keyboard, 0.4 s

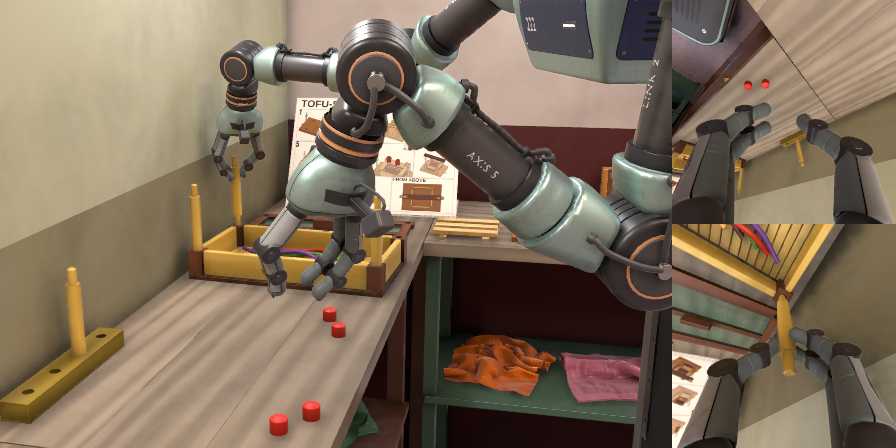R -202 309 1593, -13 93 33, -96 -2 -29, 8, tips 0 -12 145, 12 13 146, -12 12 146. L -39 261 763, -32 92 24, -80 -12 -59, 28, tips 0 23 145, 12 -22 147, -12 -22 146. Base. Camera 1278, 0 26 97, 100 0 0

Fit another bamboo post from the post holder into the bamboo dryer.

R> f7 x8
